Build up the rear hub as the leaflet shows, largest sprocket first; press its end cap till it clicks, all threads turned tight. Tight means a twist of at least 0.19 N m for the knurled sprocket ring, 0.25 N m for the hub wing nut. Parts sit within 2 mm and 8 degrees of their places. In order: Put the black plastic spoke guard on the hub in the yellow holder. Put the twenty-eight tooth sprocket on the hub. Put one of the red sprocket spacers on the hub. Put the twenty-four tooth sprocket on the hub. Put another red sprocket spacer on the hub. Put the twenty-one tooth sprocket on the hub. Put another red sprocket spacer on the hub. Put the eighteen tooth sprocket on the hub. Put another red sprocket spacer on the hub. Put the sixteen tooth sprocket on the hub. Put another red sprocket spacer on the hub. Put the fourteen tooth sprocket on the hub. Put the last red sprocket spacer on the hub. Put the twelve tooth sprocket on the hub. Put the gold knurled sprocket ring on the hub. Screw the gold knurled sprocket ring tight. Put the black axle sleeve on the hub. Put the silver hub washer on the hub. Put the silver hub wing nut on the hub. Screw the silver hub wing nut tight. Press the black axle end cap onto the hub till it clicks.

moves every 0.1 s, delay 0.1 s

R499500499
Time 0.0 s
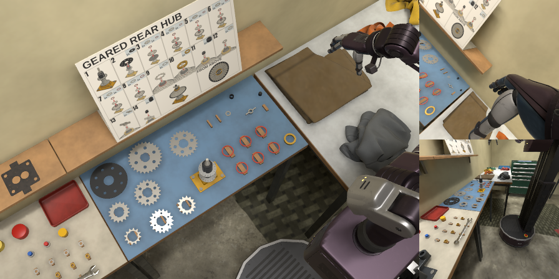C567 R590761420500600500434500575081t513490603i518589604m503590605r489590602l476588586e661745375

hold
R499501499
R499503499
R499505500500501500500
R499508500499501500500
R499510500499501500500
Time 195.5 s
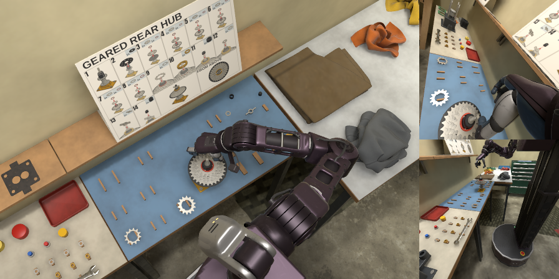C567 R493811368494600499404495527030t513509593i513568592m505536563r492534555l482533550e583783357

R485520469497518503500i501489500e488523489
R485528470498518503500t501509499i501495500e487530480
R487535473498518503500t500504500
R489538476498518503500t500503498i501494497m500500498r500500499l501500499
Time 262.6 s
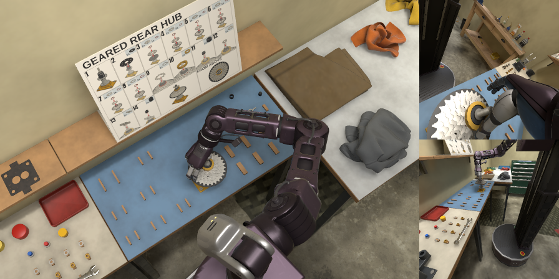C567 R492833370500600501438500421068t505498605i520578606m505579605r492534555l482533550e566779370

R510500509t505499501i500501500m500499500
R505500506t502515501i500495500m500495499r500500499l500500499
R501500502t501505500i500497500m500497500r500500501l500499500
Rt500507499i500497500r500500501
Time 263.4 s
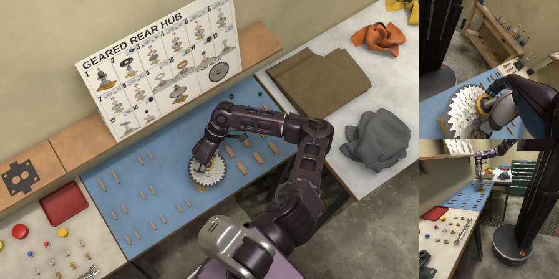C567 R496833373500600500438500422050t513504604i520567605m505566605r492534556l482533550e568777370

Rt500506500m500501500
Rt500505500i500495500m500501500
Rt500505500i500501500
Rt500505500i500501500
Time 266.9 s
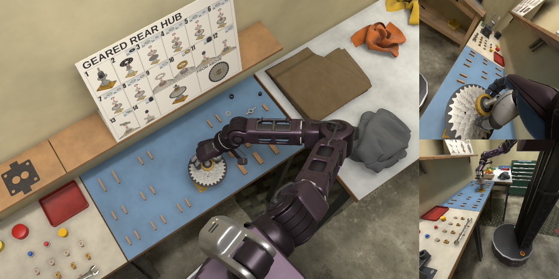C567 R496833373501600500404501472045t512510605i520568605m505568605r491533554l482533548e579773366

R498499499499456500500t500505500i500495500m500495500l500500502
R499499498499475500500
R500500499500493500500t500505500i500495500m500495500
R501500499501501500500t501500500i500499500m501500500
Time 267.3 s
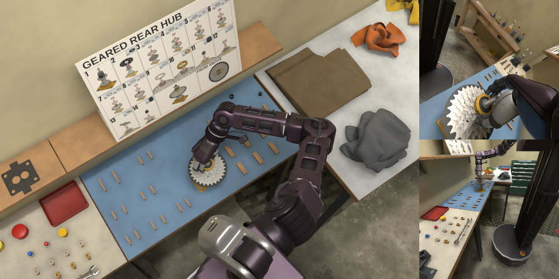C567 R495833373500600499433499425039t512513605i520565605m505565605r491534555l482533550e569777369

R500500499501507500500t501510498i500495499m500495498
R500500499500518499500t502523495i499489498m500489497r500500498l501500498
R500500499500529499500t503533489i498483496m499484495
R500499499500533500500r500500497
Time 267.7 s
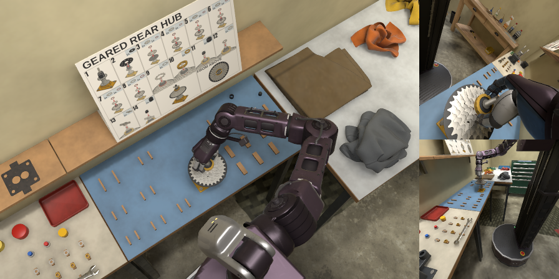C567 R496833373500600500425500434036t512515604i520564605m505564605r491534555l482533549e572776369

R500499499500534501500i498482496m499483495l501500498
R499499499500534501500r500500498
R499499499500528500500t504531489r500500498l500500498
R499499499500516500500
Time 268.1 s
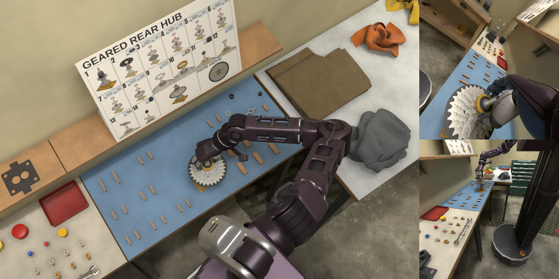C567 R496833373500600500403500476034t512516604i521563605m504563605r492534552l483533547e580772366

Rt504526493i498486497m501486496r500500498l500500498
Rt504523494i498488497m501488496r500500498
Rr500501498l500501498
Rr500501498
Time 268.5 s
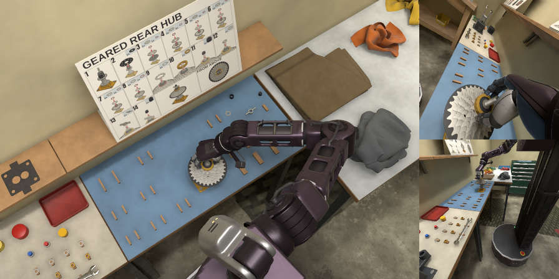C567 R496833373500600500400500490035t512515604i521563605m505563605r492534549l482533544e581772365

Rt504527492i497486497m500486496
Rt502517497i498492499m500492498
Rt500503500i500499500m500498500r500500501
Rt500498500i501502500m500502500l500500501
Rt500497500i501504500m500504500
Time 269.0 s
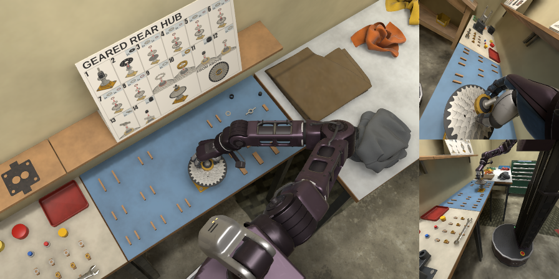C567 R496833373500600500400500490037t512514605i520564605m505564605r492534548l482534543e581772365

Rt500494500i500506500m500506500r500499501
Rt500496500i499504500r500500503l500500501
Rt501498500i499501500m500501500r500500503
Rt501501500r500500502l501498503
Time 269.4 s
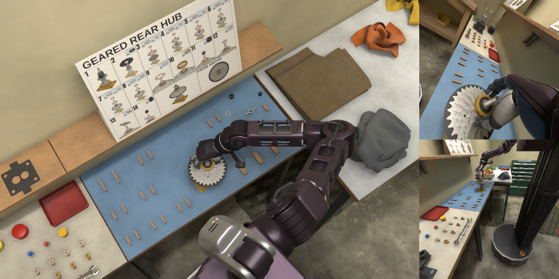C567 R496833373500600500400500490047t512509605i521569606m505569606r492534550l482534545e581772365

R500500499500492500500r500500502l501498503
R500501500500474499500i500499500
R499500500500458499500t500501500r500500502
R498499499500450500500r500500502l500500501
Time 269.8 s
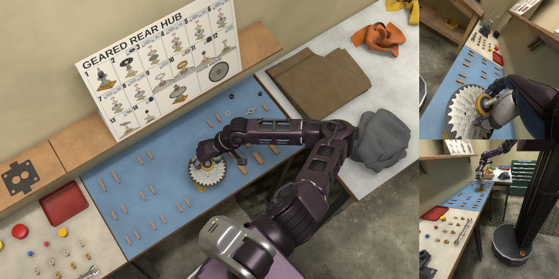C567 R496833373501600500403501475046t513510605i520568606m505569606r492534553l482532548e580772366

R498499499500454501500t500505500i500495500m500495500r500500502l500501502
R499499499500473501500
Rt500504500i500495500m500495500
R501500499500500499500t500499500i500499500m500495500
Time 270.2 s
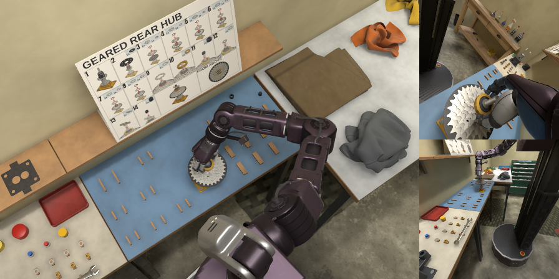C567 R495833373499600500433499426039t513513605i520565606m505565606r492534555l482533549e570777369

R501500499500506499500t500502499i499498499m500498499
R500500499500517499500t501515497i499492498m500493497r500500499l500500499
R500500499500528500500t502528493i499486497m500488496r500500497l500500498
R500499499500534500500t504533490i498483497m500484495
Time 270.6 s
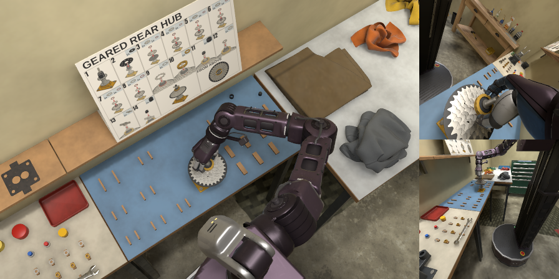C567 R496833373500600500426500432037t512514604i520564605m505563605r492534555l482533550e571776369

R500499499500534500500l501500498
R500499499501534500500i498482496m500483495r500500498l501501498
R500499499501530501500t505532489r500500498
R499499499500518501500t506532489m499483494r500500498l500500498
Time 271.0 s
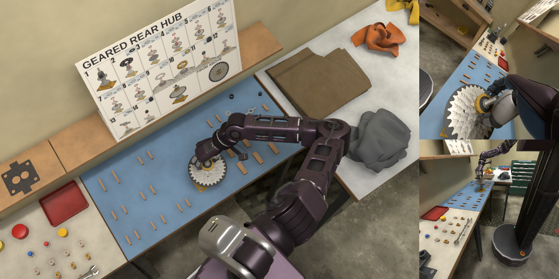C567 R496833373501600500403501475035t511516604i520563606m505563605r492534552l483533547e579772366

R499499499e503496500
Rt510532489r500500498l500500498e500496502
hold
hold
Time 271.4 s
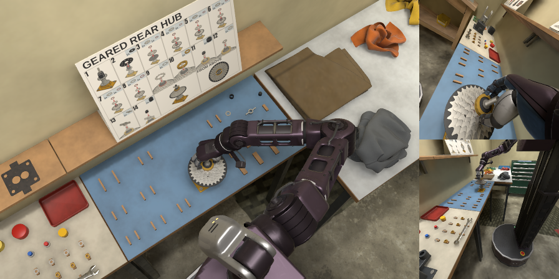C567 R496833373500600500401500490034t508516604i521562605m505563605r492534550l482533545e581771366

Rt511532489r499501498l500501499
Rt507522495i497489498m500488497r500501499
Rt501505499i499497499m500497499r500500501l500499500
Rt499499500i500501500m500502500l500499501
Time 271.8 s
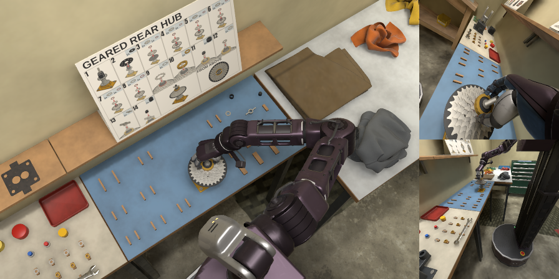C567 R496833373500600500401500489035t510515604i521562606m505563605r492534548l482534544e581771366

Rt500497500i501503500m500504500
Rt500493500i500506500m500506500
Rt502495500i499506500r500500503l500500503
Rt503498500i499502500m500501500
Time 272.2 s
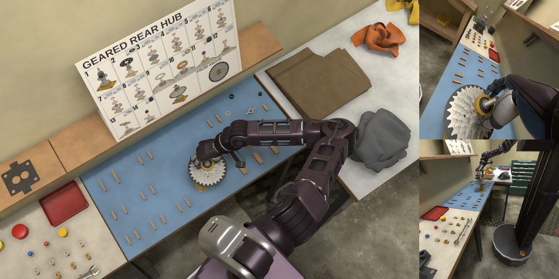C567 R496833373500600500401500490043t509511604i522566606m505567605r492534549l482533544e581771366

Rt503501500i499500500r500500503
R500500499500495500500t502502500r500500503l500500501
R500501499500478499500r500500502l500500501
R500501500500461499500r500500502l501499503
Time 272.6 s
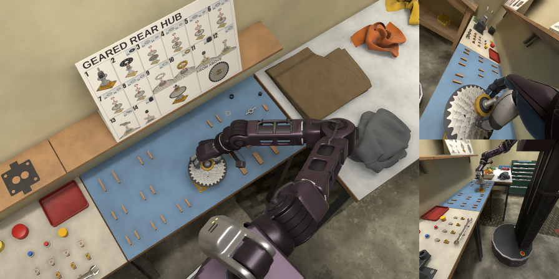C567 R496833373500600500401500487046t512509604i520569606m505568605r492534553l482533547e581771366

R499500500500452500500i500499500
R498499499500451501500t500505500i500495500m500495500
R498499498500468501500
Rt500505500i500495500m500495500
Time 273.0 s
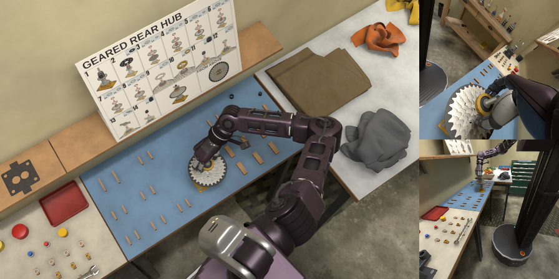C567 R496833373500600500427500432043t512511605i520567606m505567605r492534555l483532550e572775370

R501500499500500499500t500499500i500499500m500495500
R501499499500504499500t501505499i499497499m500497499
R500500499500515499500t502518496i499491498m500492497r500500498l500501499
R500500499500526500500t503529492i498485497m499486495l500500498
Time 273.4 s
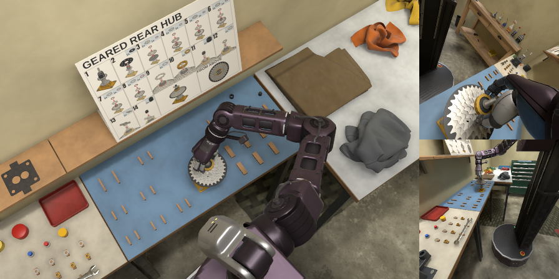C567 R496833373500600500432500427038t512513604i520564606m505564606r492534555l483532550e570775370

R500499499501532500500t504532489i498484496m499484494r500500497
R500499499501534500500t507532490i498483496m499482494l500500498
R499499500500535500500t510532490r500500498l501500498
R499499501500532500500t513532490r500500498
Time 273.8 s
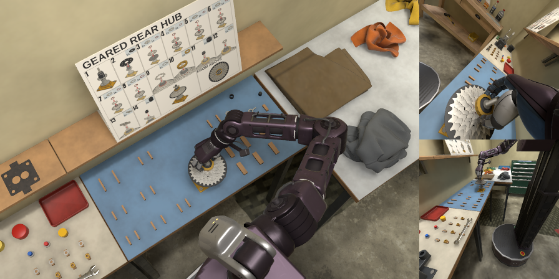C567 R496833372501600500408501460034t505516603i521562605m506563605r492534552l482533548e577772368

R500499501500521501500t515532489r500500498l500500498
Rt517532489r499500498l500500498
hold
Rt519532489i495484496r500501498l500501498
